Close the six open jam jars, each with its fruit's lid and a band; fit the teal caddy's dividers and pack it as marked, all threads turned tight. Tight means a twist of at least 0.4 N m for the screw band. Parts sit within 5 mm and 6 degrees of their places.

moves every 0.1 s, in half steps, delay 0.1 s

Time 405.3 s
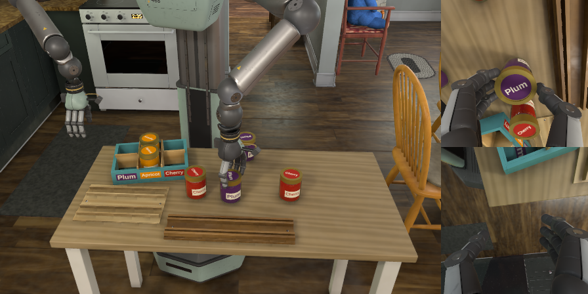C533 R370694581500600500489500401091t500445645i523554646m500553647r477554647e325584627 L507703514501600503457503410066t500544645i523466647m500460647r477466647e556581534

L502484502t500462489i500514497m500520497r500515497
L500470502t500462488i500519496m500525496r500520496
L500462504t500463488m500526496
L500464504
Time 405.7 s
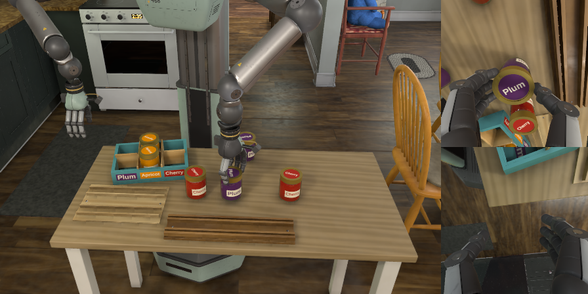C533 R370694581500600500489500401091t500445645i523554646m500553647r477554647e325584627 L507700514501600503457503410064t500540645i523465646m500458647r477464647e557580534

L500474502
hold
hold
hold
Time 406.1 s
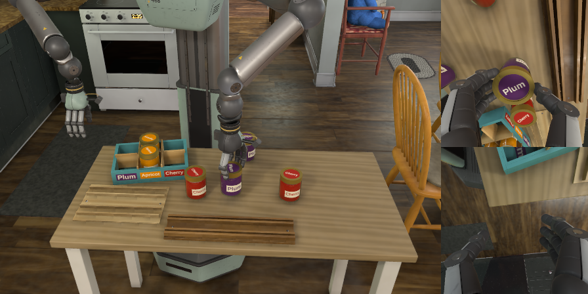C533 R370694581500600500489500401091t500445645i523554646m500553647r477554647e325584627 L507696514502600503457503410064t500540645i523465646m500458647r477464647e559577535

L500494502
hold
hold
L498494504
hold
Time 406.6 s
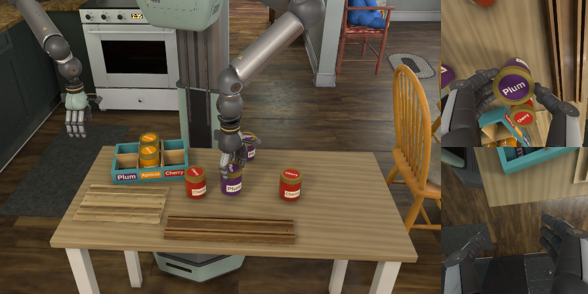C533 R370694581500600500489500401091t500445645i523554646m500553647r477554647e325584627 L507696514502600503457503410064t500540645i523465646m500458647r477464647e559577535

hold
hold
L500482502
L500466502
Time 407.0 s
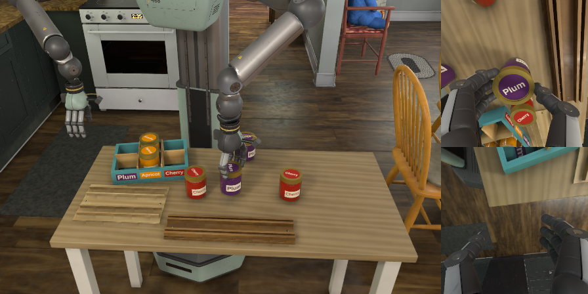C533 R370694581500600500489500401091t500445645i523554646m500553647r477554647e325584627 L506696514502600503457503410064t500540645i523465646m500458647r477464647e559577535

L494444508
L487426517
L470422534
L451432551500498498500
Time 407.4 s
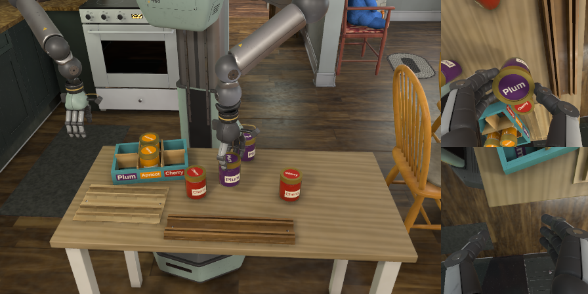C533 R370694581500600500489500401091t500445645i523554646m500553647r477554647e325584627 L505685515501600503457503410064t500540645i523465646m500458647r477464647e561572536

L436454563500496498500
L424474568500496500500e446490471
L420484566500496500500
L416484561500496500500
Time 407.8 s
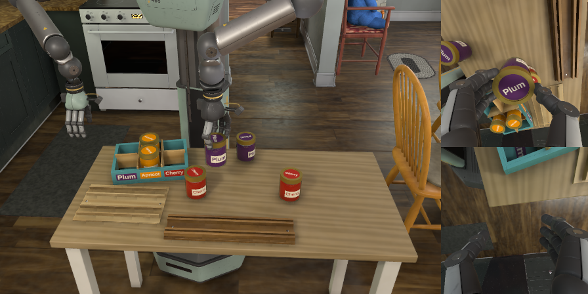C533 R370694581500600500489500401091t500445645i523554646m500553647r477554647e325584626 L492675528502600503459503409064t500540645i523465646m500458647r477464647e555569533

L413484557502496500500
L411482553502496500500
L407482547500496500500e399496476
L406482541500496500500e393492484
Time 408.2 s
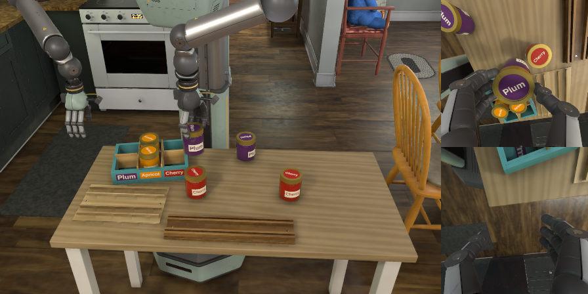C533 R370694581500600500489500401091t500445645i523554646m500553647r477554647e325584626 L472672540502600503462504408064t500540645i523465646m500458647r477464647e536570526

L402482531500496500500e390482492
L400484525500496502500e392474500
L401484519500496502500e395480508
L399480510500496502500
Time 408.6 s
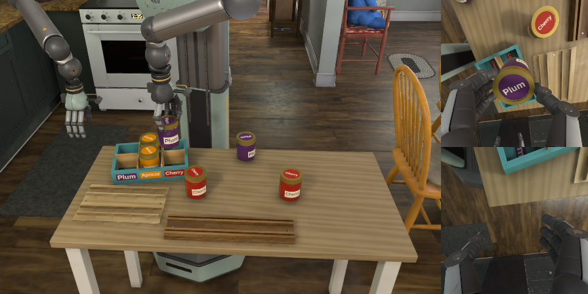C533 R370694581500600500489500401091t500445645i523554646m500553647r477554647e325584627 L451669548502600504465504406064t500540645i523465646m500458647r477464647e512566524

L402484505500496500500
L402488501500496500500e406488525
L406506497498496502500e404488533
L416528495498496502500e416508531
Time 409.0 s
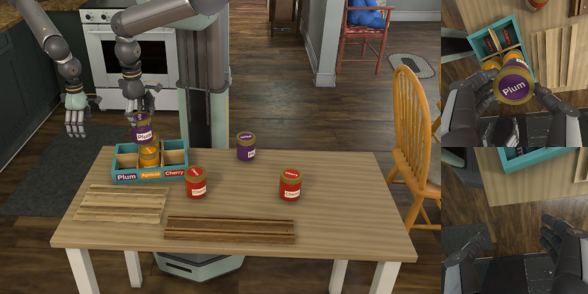C533 R370694581500600500489500401091t500445645i523554646m500553647r477554647e325584626 L428667549502600504468504405064t500540645i523465646m500458647r477464647e491564528

L444552497
L474566499
L494556498
L502534498
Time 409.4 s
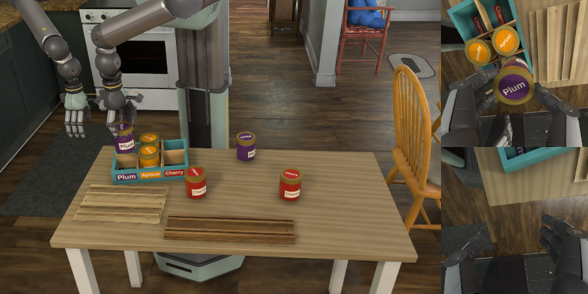C533 R370694582500600500489500401091t500445645i523554646m500553647r477554647e325584626 L414677548502600503469504405064t500540645i523465646m500458647r477464647e477570534

L504512500
hold
hold
hold
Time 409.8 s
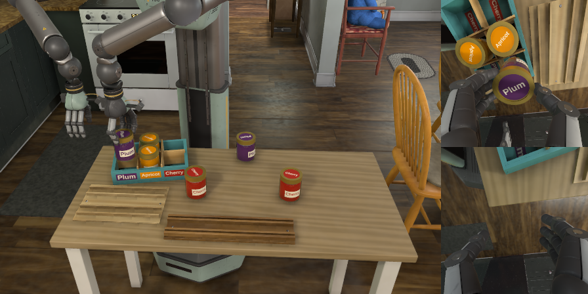C533 R370694581500600500489500401091t500445645i523554646m500553647r477554647e325584626 L414683548501600503469503405064t500540645i523465646m500458647r477464647e476573534

hold
hold
L506496500
hold
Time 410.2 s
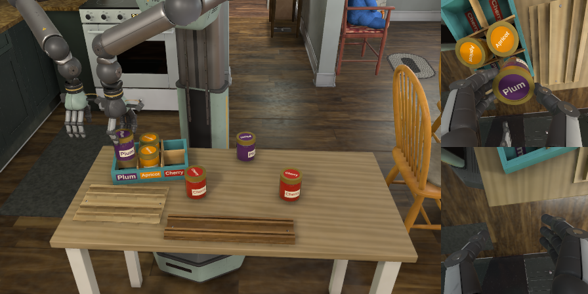C533 R370694581500600500489500401091t500445645i523554646m500553647r477554647e325584626 L414683548501600503469503405064t500540645i523465646m500458647r477464647e476573534

hold
L504496502
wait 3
L498498502
L494500502
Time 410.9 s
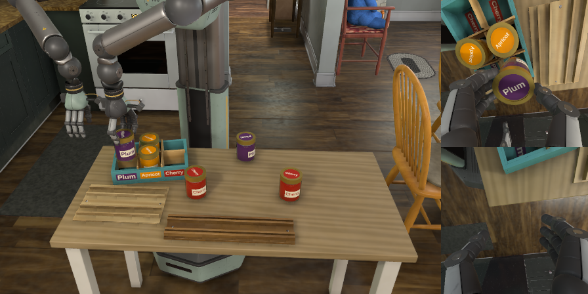C533 R370694581500600500489500401091t500445645i523554646m500553647r477554647e325584626 L414683547501600503469503405064t500540645i523465646m500458647r477464647e476573534

L494506502
L500514500
L504524502
L504534502
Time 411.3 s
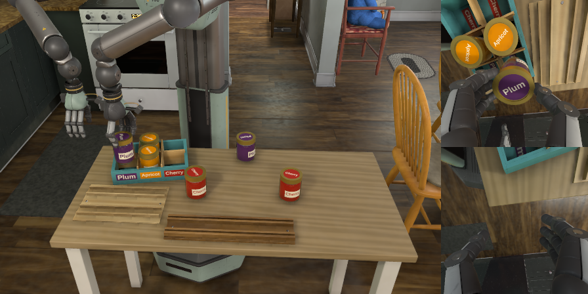C533 R370694581500600500489500401091t500445645i523554646m500553647r477554647e325584626 L413686547501600503469503405064t500540645i523465646m500458647r477464647e475575535

L502544502
L502550502
L502542502
L502530502
